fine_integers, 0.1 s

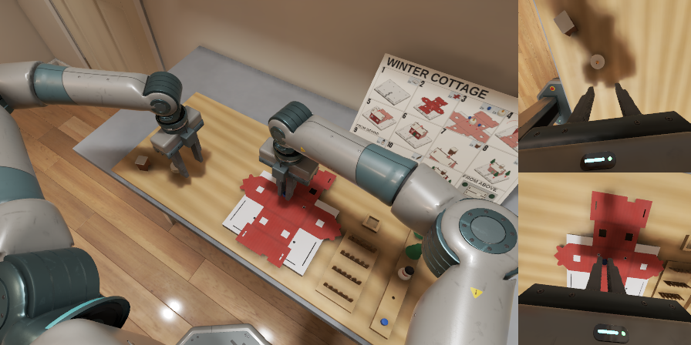R 533 186 65, -1 -1 -100, 14 -99 1, 12. L 425 436 70, 1 -1 -100, 99 14 0, 50. Base. Camera 212 -34 759, 39 38 -84, 67 -74 -2
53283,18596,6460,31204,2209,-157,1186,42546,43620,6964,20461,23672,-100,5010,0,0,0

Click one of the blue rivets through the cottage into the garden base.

53498,20527,5758,31284,2219,-37,249,40689,49072,6781,20510,23778,-23,5010,-8,19,3
